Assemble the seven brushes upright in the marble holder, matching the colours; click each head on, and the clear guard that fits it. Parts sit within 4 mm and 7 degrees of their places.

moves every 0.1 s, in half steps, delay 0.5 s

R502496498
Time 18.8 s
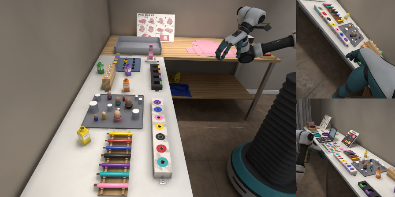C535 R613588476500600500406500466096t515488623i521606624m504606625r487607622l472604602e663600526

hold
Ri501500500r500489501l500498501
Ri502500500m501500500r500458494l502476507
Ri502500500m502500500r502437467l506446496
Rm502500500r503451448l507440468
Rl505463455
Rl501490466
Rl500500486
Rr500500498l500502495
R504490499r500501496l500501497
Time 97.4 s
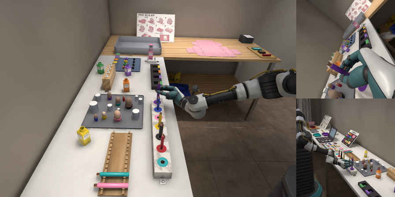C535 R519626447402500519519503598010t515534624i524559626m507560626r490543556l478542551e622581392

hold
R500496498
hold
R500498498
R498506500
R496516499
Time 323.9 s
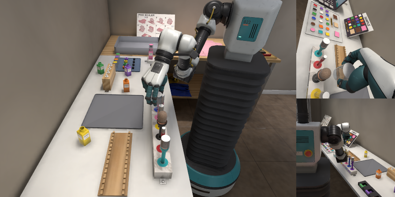C535 R515597385499600500450499413036t516521624i524571625m506572625r490543556l478541551e556603456

hold
R504496501500500500500
R504504503
R502518502
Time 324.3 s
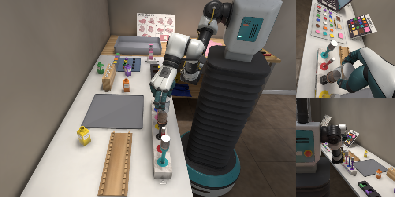C535 R518600384499600500450499413036t516521624i524571625m506572625r490543556l478541551e560604456

R502530502
R502534502
R504532501
R504530501
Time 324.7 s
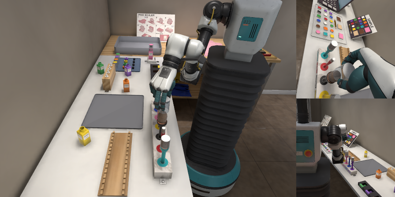C535 R518601384500600499451499413036t516521624i524571625m506572625r490543556l478541551e560605456

R504524501
R502520502
R502516500
R502514500
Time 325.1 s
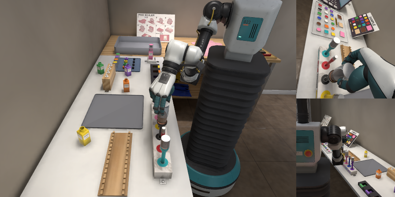C535 R518608384500600499451499413036t516521624i524571625m506572625r490543556l478541551e561607460

R504510501
hold
hold
hold
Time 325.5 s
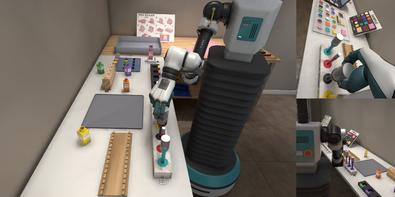C535 R518613384500600499451499413036t516521624i524571625m506572625r490543556l478541551e562609462

Rt501507499i499496499m500497499
Rt501500500i500500501m500499500
Rt500498500i500502500m500502500
Rt500497500i500503500m500503500
Rm500503500
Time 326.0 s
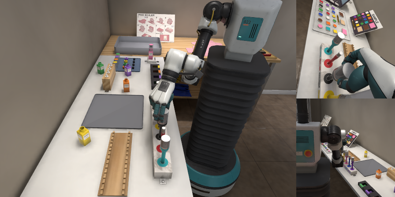C535 R518614384500600499450499413036t516521624i524571625m506572625r490543556l478541551e563610463

hold
R502486502i500501500r500498504l500500503
R504468503t499500500i500501500l500499503
R504454501500500500500r500498507l501498506
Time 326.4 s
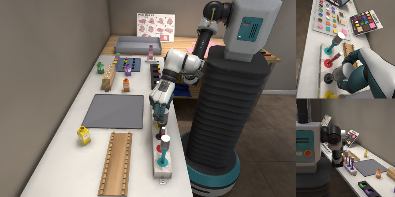C535 R518615384500600499451499413041t516518624i524574625m506574625r490543556l478541551e563610463

R502450500m500501500r500500504l501499503
R502462500r500500504l500500503
R502480502l500500502
Rr500500502
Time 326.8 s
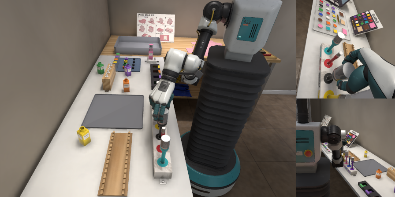C535 R518612384500600499450499413044t516517624i524575625m506576625r490542559l478541553e562609462

Rr500500502
Rr500499501l501500501
Rr500499501
hold
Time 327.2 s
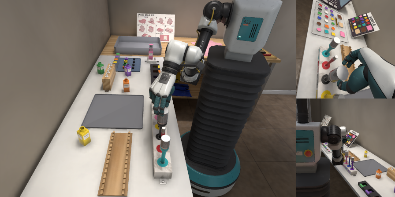C535 R518606384500600499451499413044t515517624i524576625m506577625r490541564l478540558e561607459

hold
R502498500
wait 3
Rt500511500i500489500m500489500
Rt500505500i500498500m500498500
Rt500503500i500496500m500497500
Rt500502499i500497499m500499499
Rt501507499i499493499m500495499r500500499l500500499
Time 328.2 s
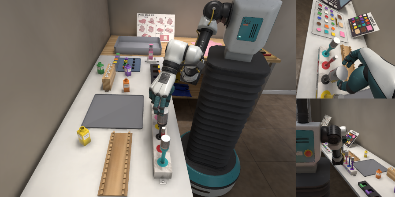C535 R518606384500600499451499413044t515517624i524576625m506577625r490540566l479540559e561607459

Rr500500497l500500498
Rt501507499l500500497
Rt500506499i500497500m500497500r500500497
R504502503t500507498i500497499m500496499r500500497l500500498
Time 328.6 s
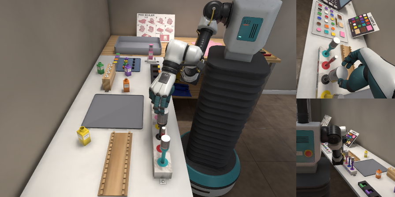C535 R518606384500600499451499413034t515522624i524571626m506571625r490540566l479540559e561607459

R504510503502500500500t500508498i500496499m500495499l500501498
R504518503t501509498r500501498l500501498
R504524503t501511497i499495499m500494498l500501498
R504530503t501512497r499501498
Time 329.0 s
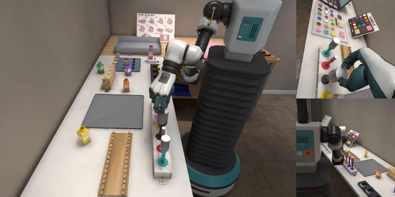C535 R518605384500600499451499413026t515526624i523566625m506569625r490540563l479540556e561607459

R504536503t501513497i499494499m500493498l500500499
R504542503t502514497r500501498l500500499
R504546503t502515496i499493498m500492497r500501498l500501498
R504548503
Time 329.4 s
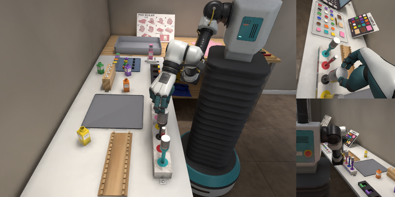C535 R518606384499600499450498413026t515526624i524566625m506569625r491541560l478541554e561607459

hold
R502540500t502515496r500501499
R502528500
R502518500
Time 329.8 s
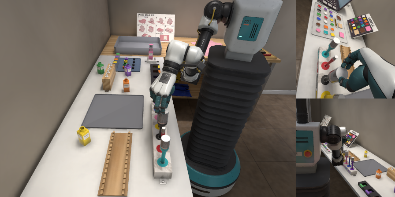C535 R519606384498600497450497413026t514527623i524566625m506569625r490542558l478541552e561607460

R502508500
R502500500
R504492503
R504490503
hold
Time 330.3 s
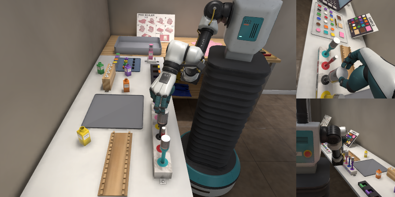C535 R518606384499600498450498413026t514526623i524566624m506569625r490543556l478542551e561607459

hold
hold
hold
R504498501
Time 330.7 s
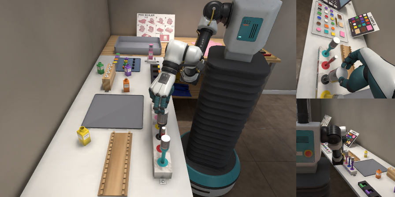C535 R518606384500600500450500413026t514526623i524566624m506569625r490543556l478542551e561607459

R504500501t501508499i499499500m500497499r500499501l501499501
R504498503t501494501i500510501m500507500r500497504l500499503
R504492503t500484501i500517501m500514500r500498508l501497506
R506476499500498500500t500482501i500517501m500514501r500499507l501498507
R511458496498494500500i500509500
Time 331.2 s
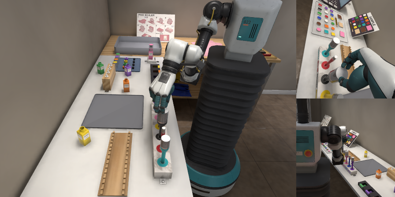C535 R518605384500600500450500413026t514526623i524566625m506569625r490543556l478542551e561606458

R526438490494486499500m500503500r500500502l500500502
R541426484490476498500l500500501
R550426482488472498500r500500501
R547434483488474498500
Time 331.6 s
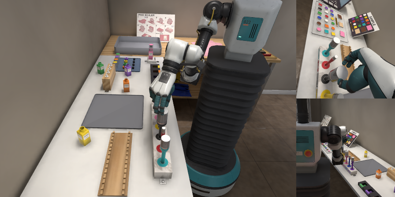C535 R519604384500600500451500413053t515514625i523581626m506582625r490540564l479539557e561606458

R539448486490478498500
R530460491494484499500
R517478497496492499500
R508490499
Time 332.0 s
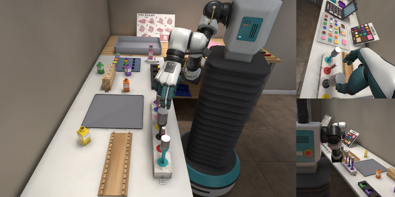C535 R525591381501600494464495407060t515509625i523584626m506584625r490540566l479539560e561602452

hold
hold
hold
hold
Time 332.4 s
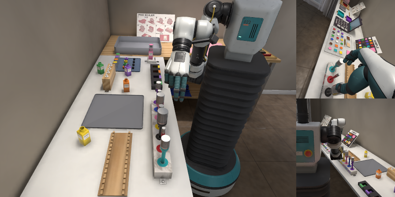C535 R531583378503599490475491404060t515509625i523584626m506584625r490540566l479539560e562599448

hold
hold
hold
hold
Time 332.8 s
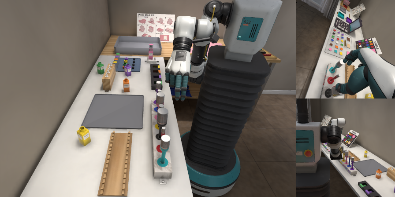C535 R531583378503599489475490404060t515509625i523584626m506584625r490540566l479539560e562599448

hold
hold
hold
hold
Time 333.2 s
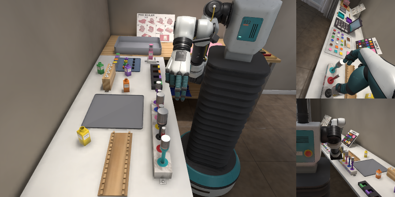C535 R531583378503599489475490404060t515509625i523584626m506584625r490540566l479539560e562599448

done
